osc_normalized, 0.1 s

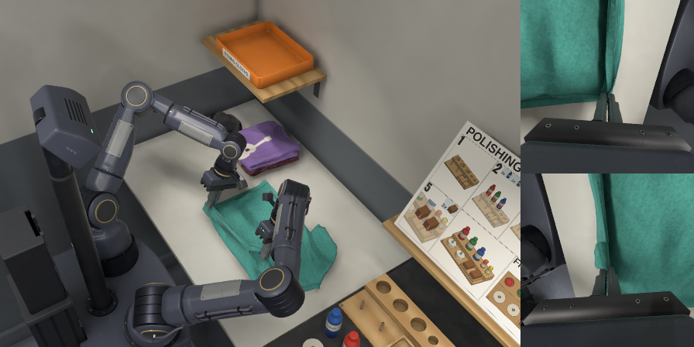R 414 -167 84, -37 -1 -93, 93 0 -37, 3. L 395 110 50, -37 0 -93, -93 0 37, 3. Base. Camera -161 -943 1404, 40 57 -72, 83 -55 3

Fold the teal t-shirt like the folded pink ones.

[0.056, -0.001, -0.021, 0.001, 0.043, 0.000, 0.96, 0.021, -0.002, -0.007, -0.005, 0.051, 0.000, 0.99, 0.000, 0.000, 0.000]
